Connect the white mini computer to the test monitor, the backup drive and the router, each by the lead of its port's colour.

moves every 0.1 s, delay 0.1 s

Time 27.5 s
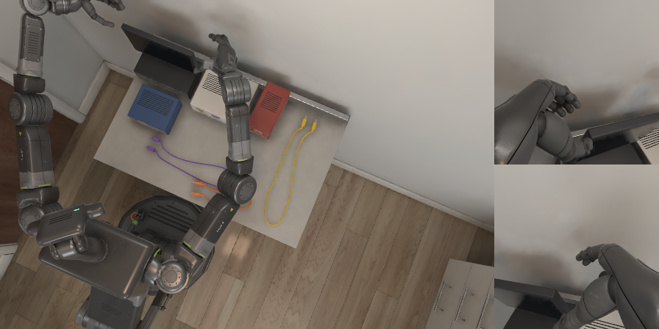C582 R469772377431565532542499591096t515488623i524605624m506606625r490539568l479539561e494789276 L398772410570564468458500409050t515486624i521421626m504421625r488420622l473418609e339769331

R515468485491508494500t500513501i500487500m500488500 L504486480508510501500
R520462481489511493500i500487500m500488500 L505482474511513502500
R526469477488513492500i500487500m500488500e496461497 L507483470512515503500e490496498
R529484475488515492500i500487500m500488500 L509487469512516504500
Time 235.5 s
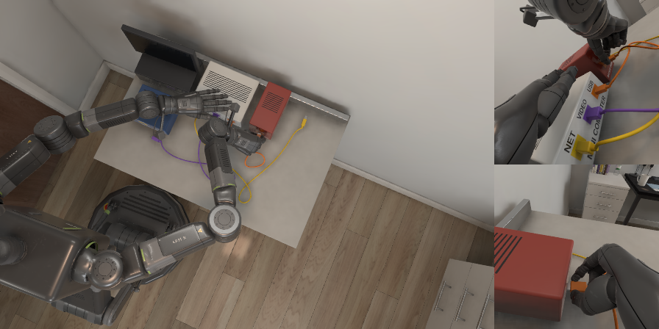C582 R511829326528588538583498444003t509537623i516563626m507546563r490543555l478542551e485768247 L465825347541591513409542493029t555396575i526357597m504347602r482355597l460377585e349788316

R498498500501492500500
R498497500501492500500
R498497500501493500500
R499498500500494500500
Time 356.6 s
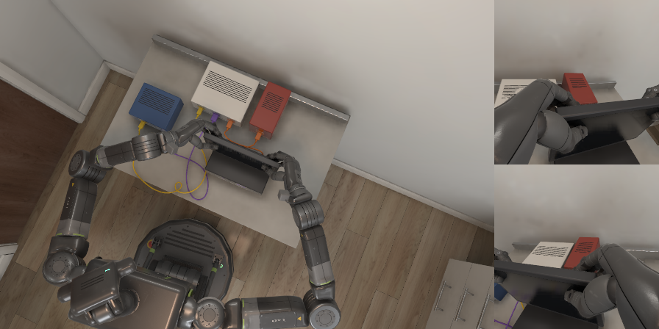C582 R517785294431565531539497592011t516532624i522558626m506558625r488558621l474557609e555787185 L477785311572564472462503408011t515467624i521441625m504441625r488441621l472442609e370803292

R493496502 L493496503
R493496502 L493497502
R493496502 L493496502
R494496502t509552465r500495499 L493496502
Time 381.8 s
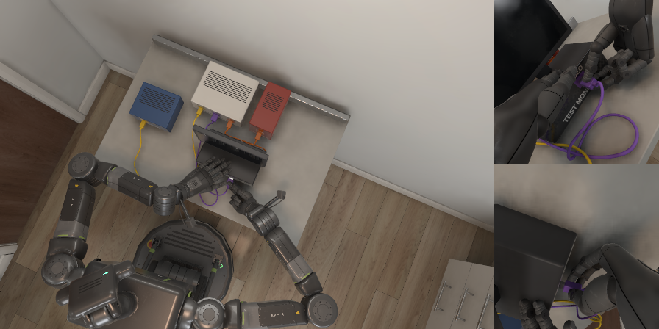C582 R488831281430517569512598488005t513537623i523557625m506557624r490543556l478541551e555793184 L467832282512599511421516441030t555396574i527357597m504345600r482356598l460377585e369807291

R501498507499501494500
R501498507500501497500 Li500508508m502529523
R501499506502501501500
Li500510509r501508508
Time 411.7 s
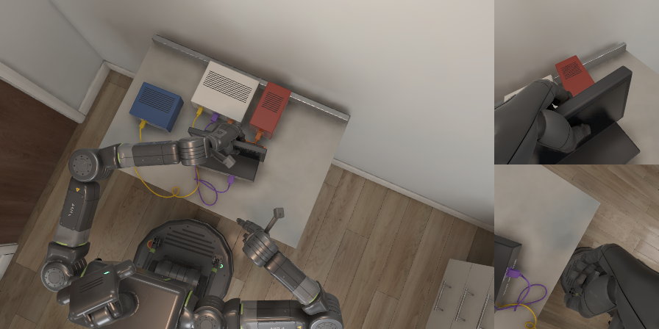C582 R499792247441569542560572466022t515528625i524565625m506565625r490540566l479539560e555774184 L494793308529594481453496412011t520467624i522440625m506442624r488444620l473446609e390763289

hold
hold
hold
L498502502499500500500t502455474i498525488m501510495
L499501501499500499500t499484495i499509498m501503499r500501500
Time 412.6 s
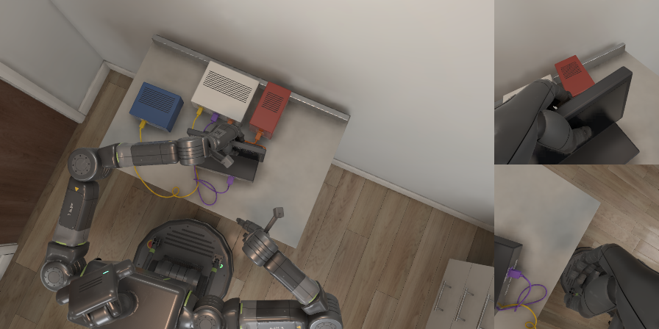C582 R499792247441569542560572466022t515528625i524565625m506565625r490540566l479539560e555775183 L494793308530593480453496412015t520470624i522439625m503442624r488444620l473444609e390764289

L499497499500500499500t499505499i500494499m500494500r500493501l500493500
L499495500t497510500i500489500m500488501r500488501l500488501
L496488502t496514500i500485500m500484501r500486501l499482501
L492478504t497514501i499483501m500482501r500485501l499481501
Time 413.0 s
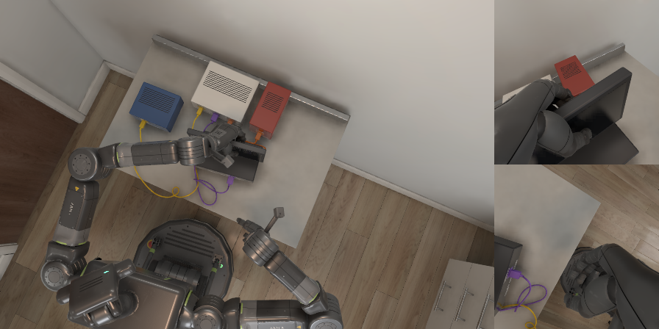C582 R499792247441569542560572466022t515528625i524565625m506565625r490540566l479539560e555775183 L494792308530593480453496412032t518478624i522429625m504432625r488433621l473434609e389763289

L488464506t498511500i499488500m500487500r500484500l500486500
L484454507t499506500i499495500r500489500l500492499e495478495
L479449506l500495499e492475494
L472451503502500499500t499501500e481477496
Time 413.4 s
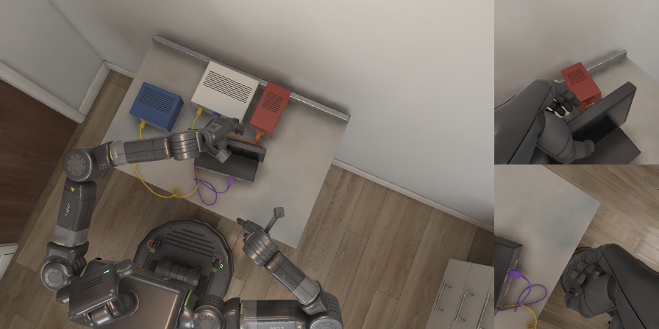C582 R499792247441569542560572466022t515528625i524565625m506565625r490540566l479539560e555774183 L490778311530593480453496412060t516490624i521416626m504416625r488416621l473416609e387755288

L460466494505500498500
L450481485507500497500
L445492479508500496500
L443495477509500496500
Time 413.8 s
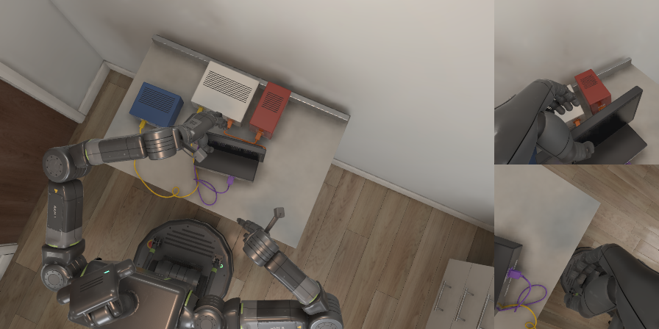C582 R499792247441569542560572466022t515528625i524565625m506565625r490540566l479539560e555775183 L474766308533593486453504412060t515491624i521416626m504416625r488415621l473414609e369752289

L445496477509500496500e442500496
L446496477508500497500e442503493
L445496477508500497500e443504489
L444497477508500497500
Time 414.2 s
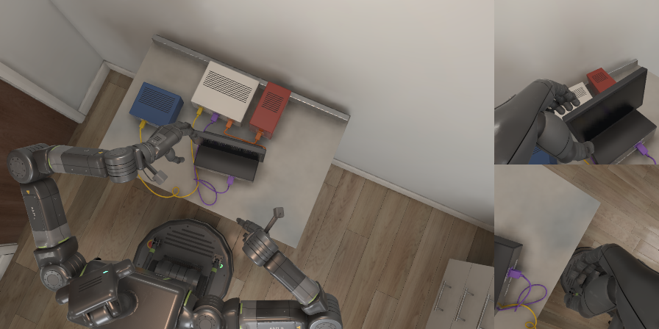C582 R499792247441569542560572466022t515528625i524565625m506565625r490540566l479539560e555775183 L453765300539592498454517413060t515491624i521416626m504416625r488415621l473414609e346753287

L444497477508500496500
L445496477508500496500
L445497478508500497500
L449497479508500497500
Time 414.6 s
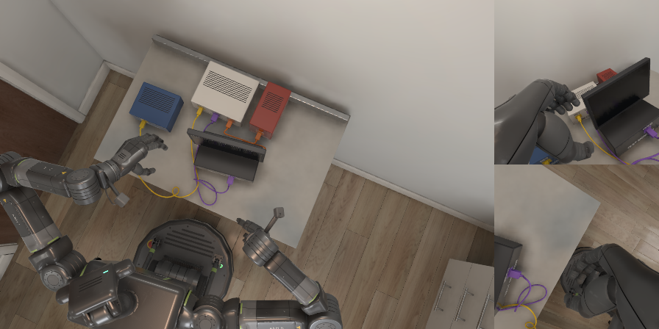C582 R499792247441569542560572466022t515528625i524565625m506565625r490540566l479539560e555775183 L432763292544590509456530415060t515491624i521416626m504416625r488415621l473414609e325758279

L458498483507500498500
L469498487505500498500
L483499493
hold
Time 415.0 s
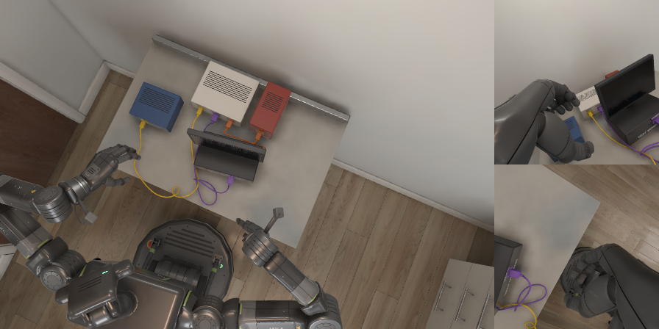C582 R499792247441569542560572466022t515528625i524565625m506565625r490540566l479539560e555775183 L417762286547587517458539418060t515491624i521416626m504416625r488415621l473414609e312763271

hold
hold
hold
hold
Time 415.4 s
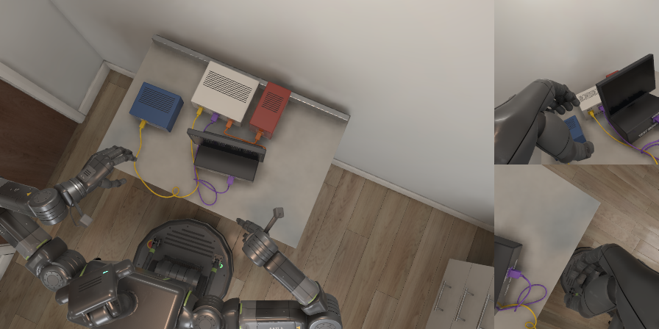C582 R499792247441569542560572466022t515528625i524565625m506565625r490540566l479539560e555775183 L416763285546587517457538418060t515491624i521416626m504416625r488415621l473414609e312763271

hold
L500499500
L500499501
hold
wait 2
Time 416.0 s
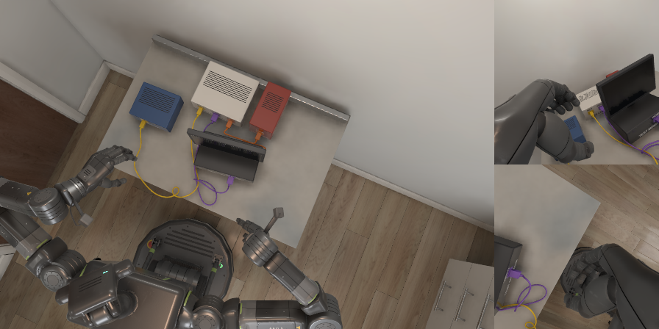C582 R499792247441569542560572466022t515528625i524565625m506565625r490540566l479539560e555775183 L416762286546587517457538418060t515491624i521416626m504416625r488415621l473414609e312763271

hold
hold
hold
hold
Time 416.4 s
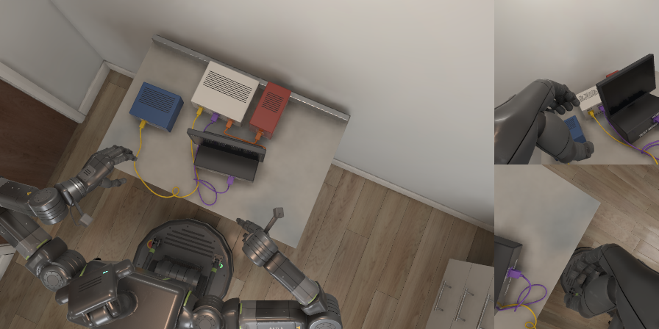C582 R499792247441569542560572466022t515528625i524565625m506565625r490540566l479539560e555775183 L416762286546587517457538418060t515491624i521416626m504416625r488415621l473414609e312763271

hold
hold
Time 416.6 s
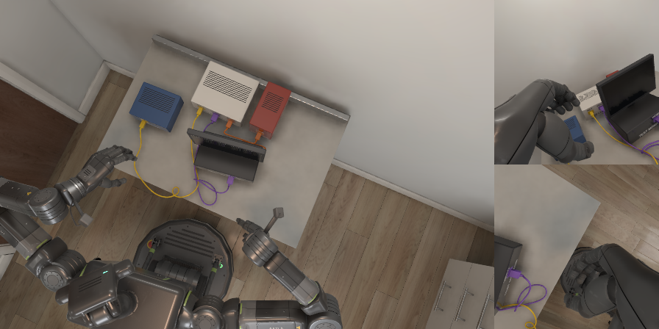C582 R499792247441569542560572466022t515528625i524565625m506565625r490540566l479539560e555775183 L416762286546587517457538418060t515491624i521416626m504416625r488415621l473414609e312763271

hold
hold
hold
hold
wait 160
done
